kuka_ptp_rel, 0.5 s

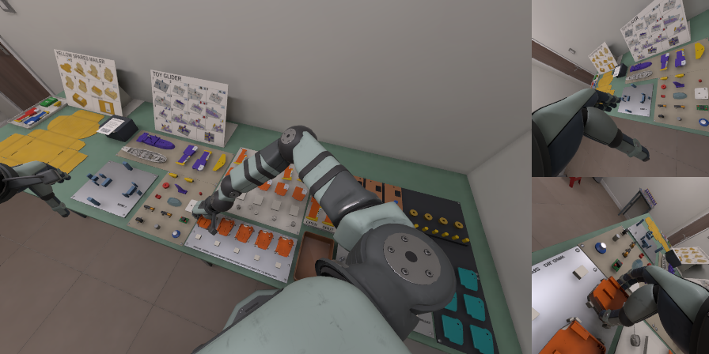R joints 85 17 52 89 17 22 -66, 504 -5 36, 0 1 -100, 77 64 0, 47, tips 14 9 105, 20 69 105, 5 69 105, -8 36 47. L joints 158 28 28 113 39 -9 -16, 520 214 389, 0 0 -100, -100 0 0, 81, tips 13 10 103, 18 -89 104, 3 -89 105, -11 -90 102. Torso joints 829. Base. Head -31 54. Camera 117 -37 749, 50 -30 -81, -52 -85 0

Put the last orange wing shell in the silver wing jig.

R: PTP_REL {A1 -1.03, A2 -1.72, A3 -0.70, A4 -1.66, A5 1.03, A6 1.23, A7 0.53}
R: GRIP(32.5)
R: SET_thumb({thumb_x -1.0, thumb_y 0.8, thumb_z -0.6})
